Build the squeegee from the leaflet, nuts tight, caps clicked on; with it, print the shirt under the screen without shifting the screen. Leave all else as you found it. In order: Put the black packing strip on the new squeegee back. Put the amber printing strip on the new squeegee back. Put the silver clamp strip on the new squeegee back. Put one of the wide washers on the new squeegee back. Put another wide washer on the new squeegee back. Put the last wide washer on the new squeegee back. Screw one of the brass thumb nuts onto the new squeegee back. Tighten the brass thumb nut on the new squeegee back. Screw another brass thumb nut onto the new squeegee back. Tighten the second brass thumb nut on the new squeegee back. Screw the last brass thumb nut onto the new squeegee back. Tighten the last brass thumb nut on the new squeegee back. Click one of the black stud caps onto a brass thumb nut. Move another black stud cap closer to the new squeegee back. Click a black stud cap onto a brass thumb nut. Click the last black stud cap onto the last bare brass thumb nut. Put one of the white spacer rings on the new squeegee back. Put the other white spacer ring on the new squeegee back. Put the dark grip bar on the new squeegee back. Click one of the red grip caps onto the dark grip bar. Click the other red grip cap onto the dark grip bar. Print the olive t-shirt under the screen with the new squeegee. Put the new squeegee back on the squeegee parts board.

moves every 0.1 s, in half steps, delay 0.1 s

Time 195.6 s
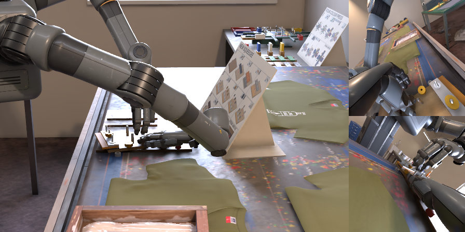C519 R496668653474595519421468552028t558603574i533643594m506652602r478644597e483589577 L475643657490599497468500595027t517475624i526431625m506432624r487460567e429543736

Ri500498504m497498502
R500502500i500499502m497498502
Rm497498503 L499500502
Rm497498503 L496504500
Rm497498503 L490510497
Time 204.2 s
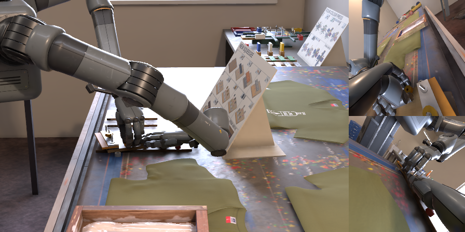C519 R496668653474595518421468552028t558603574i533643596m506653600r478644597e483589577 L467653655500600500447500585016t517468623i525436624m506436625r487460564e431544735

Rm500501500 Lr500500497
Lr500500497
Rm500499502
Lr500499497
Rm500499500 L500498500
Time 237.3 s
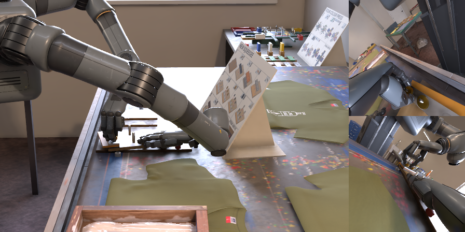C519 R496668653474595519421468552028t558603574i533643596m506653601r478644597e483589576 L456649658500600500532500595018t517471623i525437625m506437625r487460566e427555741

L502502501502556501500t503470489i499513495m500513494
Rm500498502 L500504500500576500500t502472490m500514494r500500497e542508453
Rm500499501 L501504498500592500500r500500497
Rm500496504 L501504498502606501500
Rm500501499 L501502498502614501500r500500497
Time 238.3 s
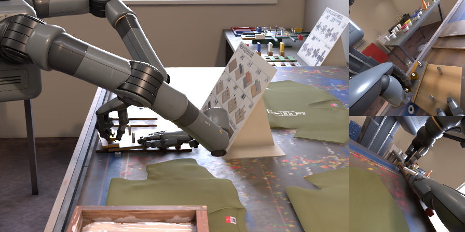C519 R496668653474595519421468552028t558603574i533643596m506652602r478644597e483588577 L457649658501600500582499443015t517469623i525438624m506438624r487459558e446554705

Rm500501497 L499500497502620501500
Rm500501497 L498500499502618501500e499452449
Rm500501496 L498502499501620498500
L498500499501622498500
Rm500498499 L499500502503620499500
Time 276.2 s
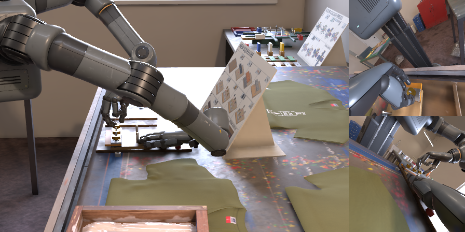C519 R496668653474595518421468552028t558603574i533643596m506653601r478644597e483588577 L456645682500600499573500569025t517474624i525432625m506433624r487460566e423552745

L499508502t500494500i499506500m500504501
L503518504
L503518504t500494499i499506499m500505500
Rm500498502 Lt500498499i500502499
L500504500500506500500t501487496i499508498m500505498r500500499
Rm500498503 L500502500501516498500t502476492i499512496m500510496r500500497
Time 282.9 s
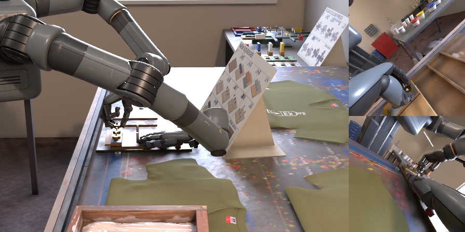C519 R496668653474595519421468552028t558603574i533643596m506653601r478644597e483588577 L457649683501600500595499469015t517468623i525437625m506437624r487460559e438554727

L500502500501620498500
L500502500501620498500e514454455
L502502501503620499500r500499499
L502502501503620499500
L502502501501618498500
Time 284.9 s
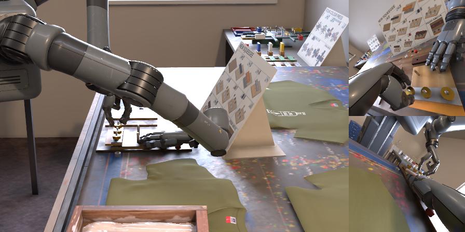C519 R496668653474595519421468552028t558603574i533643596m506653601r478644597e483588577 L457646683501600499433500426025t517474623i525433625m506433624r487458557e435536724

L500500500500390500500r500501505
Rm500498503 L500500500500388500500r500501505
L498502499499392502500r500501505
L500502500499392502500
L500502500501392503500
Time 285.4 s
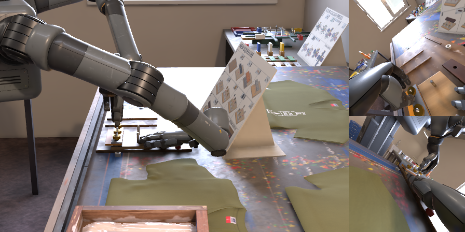C519 R496668653474595519421468552028t558603574i533643596m506653601r478644597e483588577 L457646683501600499529499404025t517474623i525433625m506433624r487460566e439549724

Rm500499501 L500500500502392501500e493534521
L500500500500392500500
Rm500499501 L501500503500394500500
L501502503500392500500
L499502502498392499500
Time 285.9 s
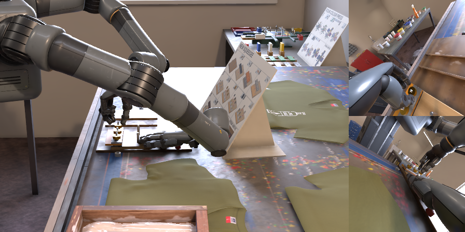C519 R496668653474595519421468552028t558603574i533643596m506653601r478644597e483588577 L457645683500600500596500473025t517474623i525433625m506433624r487460567e434558733

Rm500498502 L499502502498392499500
L499500502500392500500
L499500502500410500500e448498549
L499500502498436499500
L500500500498464499500
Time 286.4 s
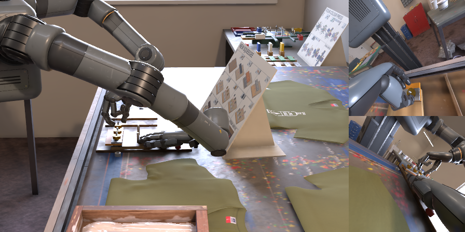C519 R496668653474595518421468552028t558603574i533643596m506653601r478644597e483588577 L457645683500600500580500560025t517474623i525433625m506433624r487460567e422560747

L500500500500486500500
hold
hold
L502512501t500496500i500504500m500503500
L505522503t500495500i500505500m500504500
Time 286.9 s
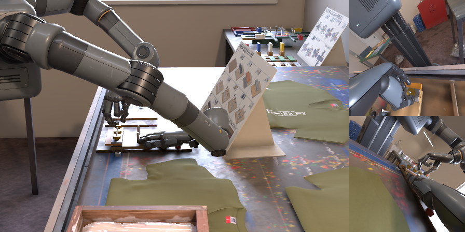C519 R496668653474595519421468552028t558603574i533643596m506653601r478644597e483588577 L457646683500600500572500569025t517474623i525433625m506433624r487460567e421560748

L505518503i500505500m500504500
L503506499t500501500i500505500m500505500
L501500498501510498500t501491497i500505498m500504498r500500499
L502502501501522498500t502480493i499510496m500508496r500500497
L504502502500538500500t503471489i499513495m500511495
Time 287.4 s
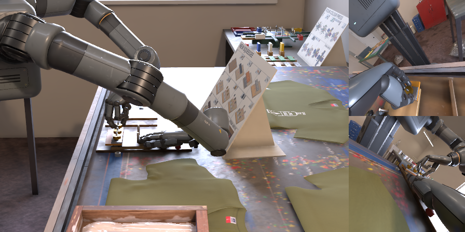C519 R496668653474595519421468552028t558603574i533643596m506653601r478644597e483588577 L458649684500600500576500565017t517471623i525437625m506437624r487460566e423562746

L503502499500556500500t502473490m500511495r500500497
L501502498500576500500i499514495m500512495r500500497
L501504498500592500500t502475491r500500497
L501504498501606498500r500500497
L501502498501616498500
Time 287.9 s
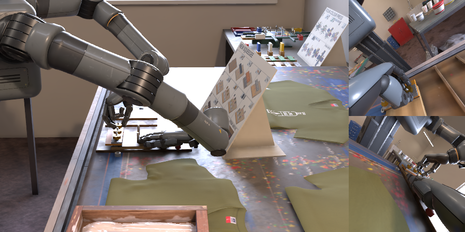C519 R496668653474595519421468552028t558603574i533643596m506653601r478644597e483588577 L458649684500600500600500505015t517469623i525437624m506437624r487460561e434560735

L501502498503618499500r500499497
L501502498503620499500e531460444
L501502498500620500500
L500502500502620501500r500499498
L502502501501620498500
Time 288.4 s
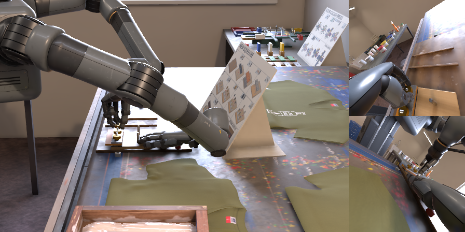C519 R496668653474595519421468552028t558603574i533643596m506653601r478644597e483589576 L458649683501600500550499413015t517468623i525437624m506437624r487459558e440551722

L502502501501620498500
L502502501501622498500
L502500501503620499500
Rm500499502 L502500501502618501500e477440505
L501502503500618500500
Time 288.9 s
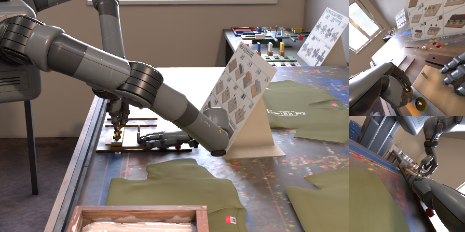C519 R496668653474595519421468552028t558603574i533643596m506653601r478644597e483589577 L458649683502600500444501417015t516469623i525438624m506437624r487458556e436536722

L499500502500618500500
Rm500499501 L499500502501614498500t503480493i499509497m500509496r500499500e458446522
L499500502500592500500t501493498i500503499m500503499r500499500e460464526
L499498502500562500500t500501500i500499500m500499500r500501500e463486539
Rm500499500 L500496500500514500500i500499500m500499500r500501500
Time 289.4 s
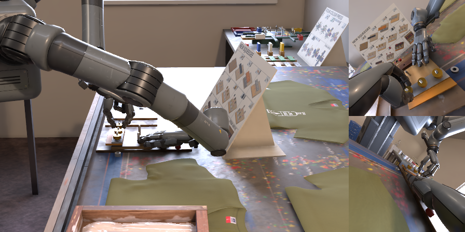C519 R496668653474595519421468552028t558603574i533643596m506653601r478644597e483589577 L458649683501600499400501500016t517469623i525437624m506436624r486457556e426525729

Rm500499500 L502494501498470499500t500502500i500499500m500498500
Rm500498502 L503490499498430499500t500502500i500499500m500498500
L501490498499404502500i500498500
Rm500498503 L498490499501392503500t500502500i500499500r500500501
L500492500499388502500i500499500r500501505
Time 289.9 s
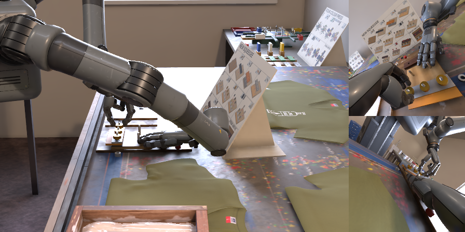C519 R496668653474595518421468552028t558603574i533643596m506653601r478644597e483588577 L458647683501600499412500453022t517472623i525434624m506433624r487458556e432532727

L498494499499390502500i500499500r500502506
L498498499501392503500r500502506e531548476
L498500499501390503500i500499500r500500505
L501502498500390500500m500499500r500500504e518540487
L500502500500392500500
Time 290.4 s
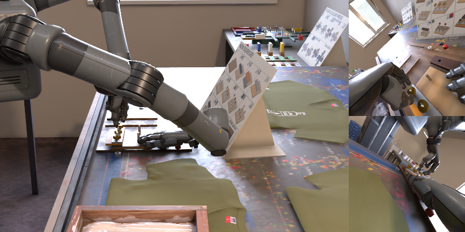C519 R496668653474595519421468552028t558603574i533643596m506653601r478644597e483589577 L458646683501600499495499400024t517474623i525433624m506433624r487460564e439545723

Rm500498502 L500500500501392503500
L500500500499392502500r500500501
L501502503500394500500
L501502503500394500500e483530534
L500502500500392500500
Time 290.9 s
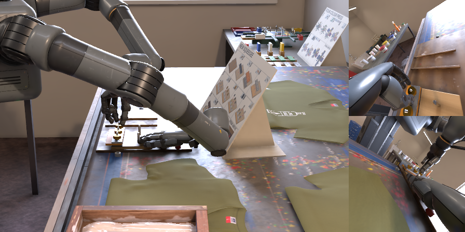C519 R496668653474595519421468552028t558603574i533643596m506653601r478644597e483588577 L458646683501600500582499442025t517474623i525433624m506432624r487460567e437555729

L500500500500392500500e462532557
L499500502499392502500
L501500503500392500500
L501500503500394500500
L499502502498416499500
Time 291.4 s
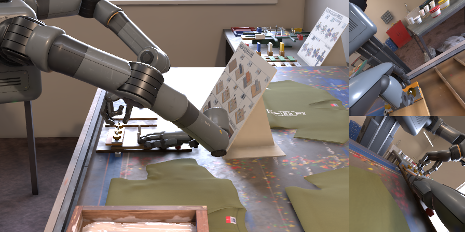C519 R496668653474595519421468552028t558603574i533643596m506653601r478644597e483589576 L458646683500600501592500538025t517474623i525433624m506432624r487460567e426561744

L497502501498444499500
L498500499498472499500
hold
hold
hold
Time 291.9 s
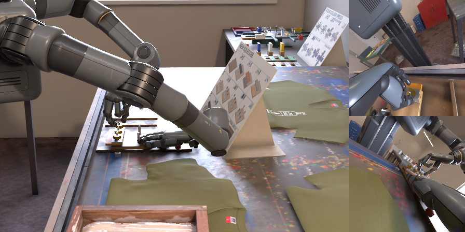C519 R496668653474595519421468552028t558603574i533643596m506653601r478644597e483589576 L458646684500600500572501569025t517474623i525433624m506432624r487460567e420562748

L504512502t500498500i500502500m500502500
L506520506t500496500i500504500m500505500
L504516505i500504500
L504506502501502498500t500501500i500504500m500505500
L502500501501510498500t501497499i500502499m500502499
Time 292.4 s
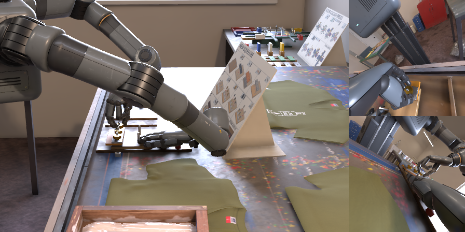C519 R496668653474595519421468552028t558603574i533643596m506653601r478644597e483589576 L459649684500600499573501569019t517471623i525436625m506436625r487460567e421564748

L502500501500520500500t502486496i499507498m500506497r500500498
L502502501500538500500t503475491i499511496m500510495r500500497
L503502499500556500500t502474491i499513496m500512495
L501502498502576501500t502475491r500500497e552490451
L501502498503590499500i499513496r500500497
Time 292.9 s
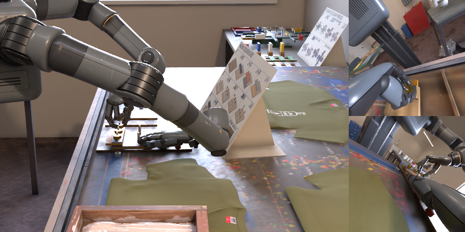C519 R496668653474595519421468552028t558603574i533643596m506653601r478644597e483589577 L459649684500600499592500540015t518468623i525437624m506437624r487460564e429563741

L501504498501604498500r500500497
L501502498500616500500r500500497
L501502498502620501500
Rm500499502 L500502500503620499500r500499497
L500502500501620498500e521456459
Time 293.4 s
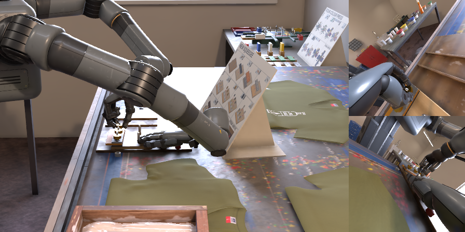C519 R496668653474595519421468552028t558603574i533643596m506653601r478644597e483589577 L459649684500600500583500444015t517468623i525437624m506437624r487460560e439557727

L500502500501620498500
Rm500496504 L500502500502620501500m500513495r500499499
Rm500495505 L502502501502618501500
Rm500496504 L502502501500618500500
Rm500500499 L502502501501618498500r500499499
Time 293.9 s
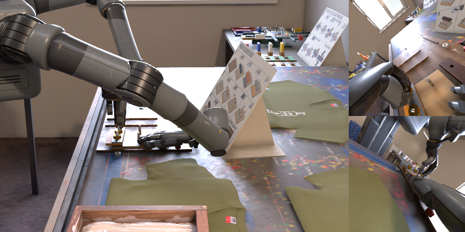C519 R496668653474595519421468552028t558603574i533643596m506652603r478644597e483588577 L459649684501600500485500401015t517469623i525438624m506437624r487458557e439543722

Rm500500499 L501500503501618498500e474438506
L501500503500618500500
Rm500499501 L502502501502618501500
Rm500499501 L502500501500614500500t502481493i499509497m500509496
L501498503500592500500t500493498i500503499m500503499
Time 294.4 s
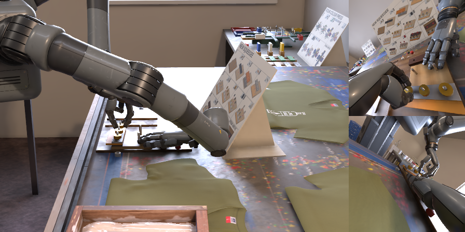C519 R496668653474595519421468552028t558603574i533643596m506653601r478644597e483589577 L459649683501600500405501470015t517469623i525438624m506437624r486457556e429528727

Rm500499501 L501498503500562500500t500501500i500499500m500499500e464486537
L502496501500514500500t500501500i500499500m500499500
L502494501498470499500t500501500i500499500m500498500
L500492500498430499500t500502500i500498500m500498500
L501490498499402502500i500498500
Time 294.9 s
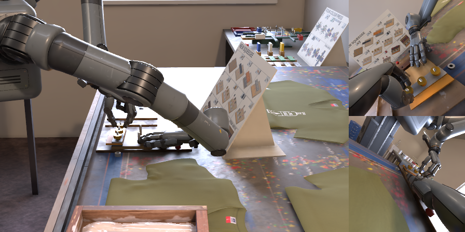C519 R496668653474595518421468552028t558603574i533643596m506653601r478644597e483588577 L459648684502600499401502489020t517472623i525435624m506435624r486457556e427529730

Rm500499502 L500490500499392502500
L500492500500392500500t500501500r500501503e540544474
Rm500499503 L498496499500390500500t500501500i500499500m500499500r500502506e537546475
L499498497499390502500r500503507
L499500497499390502500r500501506e524548486
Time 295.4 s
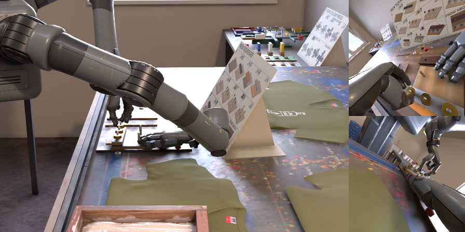C519 R496668653474595519421468552028t558603574i533643596m506653601r478644597e483588577 L459646684501600499455500411023t517473623i525433624m506433625r487459561e437541725

Rm500499501 L500500500499390502500r500500504e519538483
Rm500499501 L500500500500392500500r500500503
L500500500502392501500r500500502
Rm500499501 L499502502499392502500
L499502502499392502500
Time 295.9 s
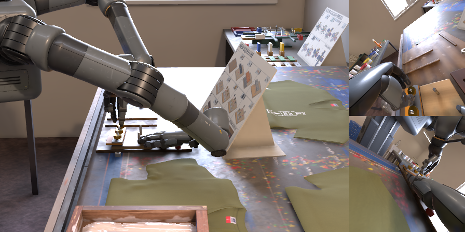C519 R496668653474595519421468552028t558603574i533643596m506653601r478644597e483589577 L459646684501600500553500415024t517474623i525433625m506433625r487460566e439552725

L501502503500392500500
L502500501500394500500
Rm500498502 L500500500500392500500
L499502502500390500500
L499502502498392499500
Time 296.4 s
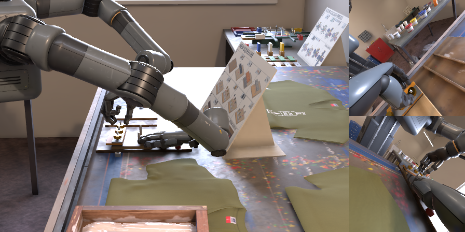C519 R496668653474595519421468552028t558603574i533643596m506653601r478644597e483589577 L459646684500600501600500500024t517474623i525433625m506433625r487460567e432561737

L499500502498398499500
L499500502498416499500
L499500502500444500500
L500500500500472500500
hold
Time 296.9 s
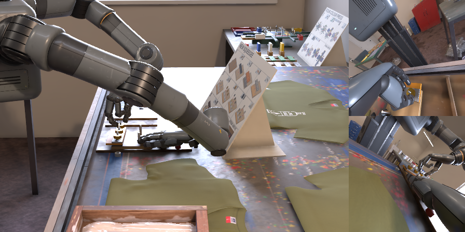C519 R496668653474595519421468552028t558603574i533643596m506653601r478644597e483589577 L459646684499600500574500568024t517474623i525433625m506433625r487460567e421563748

hold
hold
L501512503t500498500i500502500m500503500
L504522505t500496500i500504500m500505500
L505518503i500504500m500505500
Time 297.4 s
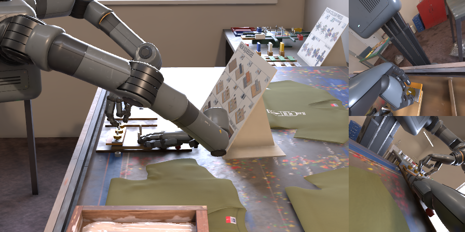C519 R496668653474595519421468552028t558603574i533643596m506653601r478644597e483589577 L459647684500600500573500568022t517473623i525434625m506434625r487460567e421564748

Lt500502500i500505500m500505500
Rm500498502 L500500500501508498500t500497499i500502499m500503499
L500500500501520498500t501485496i499507498m500507497r500500498
L502502501500538500500t503474491i499510496m500510494r500500497
L502502501500556500500t503473490i499512496m500512494
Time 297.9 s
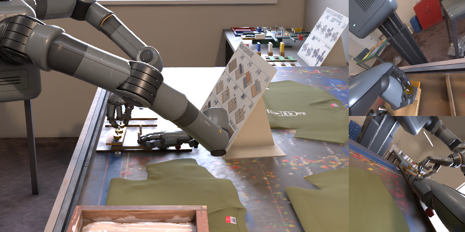C519 R496668653474595519421468552028t558603574i533643596m506653601r478644597e483589577 L460649685500600500580500560017t517470623i525437624m506437625r487460566e424564745

L501502498500576500500t503474490i499513495m500513494r500500497
L501502498501592498500t502475491r500500497
L501502498501606498500i499513496
L501502498501614498500r500500497e545470443
L503502499503618499500
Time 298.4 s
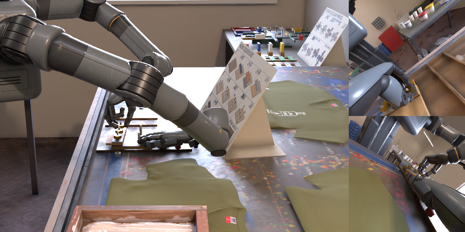C519 R496668653474595518421468552028t558603574i533643596m506653601r478644597e483588577 L460649685501600500599499483015t517469623i525437624m506437624r487460561e435561732

L501502498503620499500
Rm500498502 L500502500503620499500r500499498
L502502501501620498500
Rm500498503 L502502501501618498500
L502500501501620498500r500499498
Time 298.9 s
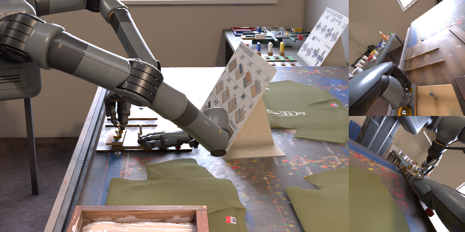C519 R496668653474595519421468552028t558603574i533643596m506652601r478644597e482588577 L460649684502600500529499404015t516469623i525438624m506437624r487459558e440550723

L502500501501620498500
L502502501500618500500
Rm500499501 L502500501502618501500e472440510
L502500501501618498500
L502500501501618498500
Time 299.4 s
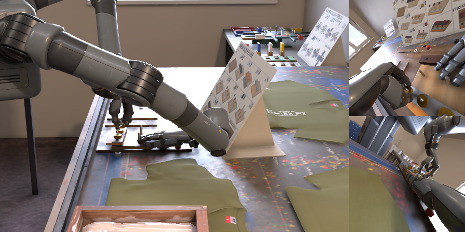C519 R496668653474595519421468552028t558603574i533643596m506653602r478644597e483589577 L460649684502600499427500432015t516469623i525438624m506437624r487458556e433535726

L501500503501614498500t503480493i499509497m500510496r500499500e454446525
L501500503500592500500t501493498i500503499m500504499r500499500e459462525
L499498502500562500500t500501500i500499500m500499500r500501500e461488538
L502496501500514500500i500499500m500499500r500501500e470518545
L502494501500470500500t499502500i500499500m500498500
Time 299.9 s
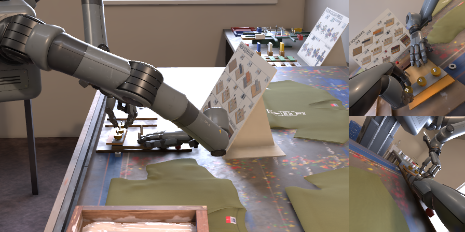C519 R496668653474595519421468552028t558603574i533643596m506653601r478644597e483589577 L460649684501600498400501506018t516471623i525436625m506436625r487458556e423528735

L502492501499430502500t500502500i500498500m500498500
L501490498499404502500
L499490497499392502500
L498492499501390503500t500501500i500499500r500501503
L500496500501390503500i500499500m500499500r500501505
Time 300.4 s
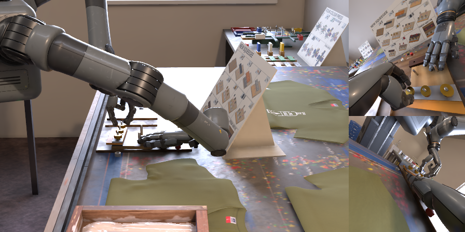C519 R496668653474595519421468552028t558603574i533643596m506653601r478644597e483589577 L460647684501600498423499436023t516473623i525434625m506434625r487458556e432539731

L498498499502390501500i500499500r500501505
L498500499502390501500t501500500i500499500r500501506e531544474
L501500498501390503500r500500505
L501500498499390502500r500500504e512540491
L500502500499390502500
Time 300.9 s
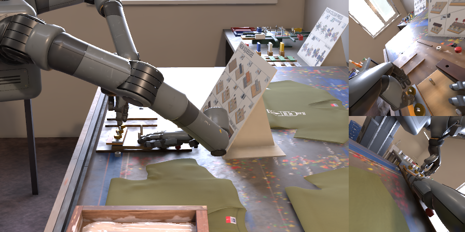C519 R496668653474595519421468552028t558603574i533643596m506653601r478644597e483589577 L460646684501600499515499401024t517474623i525433625m506433625r487460565e438551726

Rm500498502 L499502502502394501500r500500501
L501500503502392501500r500500501
L499500502500392500500
L500502500500394500500
L502502501500394500500
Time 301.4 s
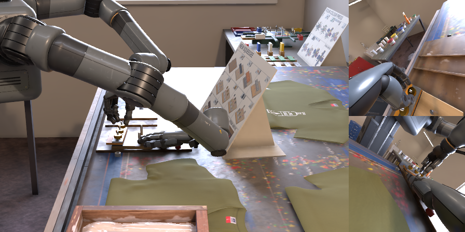C519 R496668653474595519421468552028t558603574i533643596m506653601r478644597e483589576 L460646684501600500592499460024t517474623i525433625m506433625r487460567e435562733

L501502503500390500500
L499500502498392499500
Rm500498502 L499500502498396499500
L499500502500418500500
L499502502500442500500
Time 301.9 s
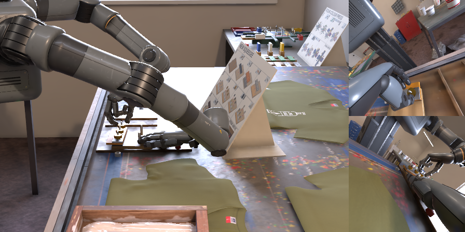C519 R496668653474595519421468552028t558603574i533643596m506653601r478644597e483589576 L460646685500600500584500554024t517474623i525433625m506433625r487460567e422566747

L500500500498472499500
Rm500498502
L500500500500500500500
hold
Rm500498503
Rm500497503 L500502500t500499501i500502500m500503500
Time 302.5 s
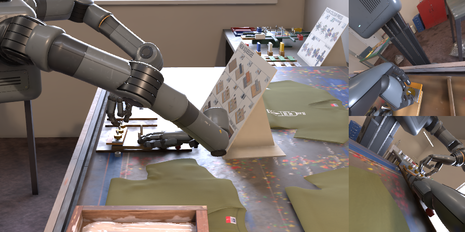C519 R496668653474595519421468552028t558603574i533643596m506653601r478644597e483589576 L460646685500600500573500569024t517474623i525433625m506433625r487460567e419566749

Rm500498503 L502512501t500496501i500505500m500505500
L505522503t500496500m500505500
L504518502t500494500i500505500m500505500
Rm500498502 Lt500495499i500502500m500503499
Rm500499501 L500502500501510498500t501484495i499507497m500508496r500500498
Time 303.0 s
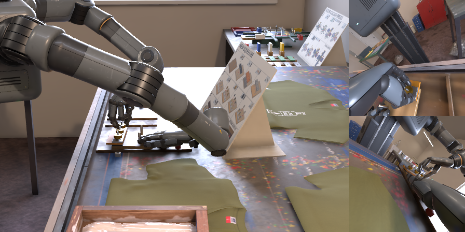C519 R496668653474595519421468552028t558603574i533643596m506653602r478644597e483589576 L460649685500600500573500568018t517471624i525437625m506437625r487460567e420568748

L502502501500522500500t502474490i499512495m500512494r500500497
Rm500498502 L502502501500538500500t503472489i499514495m500514494
Rm500498502 L502502501500554500500m500514494r500500497
L501504498500576500500r500500497
L501504498500592500500
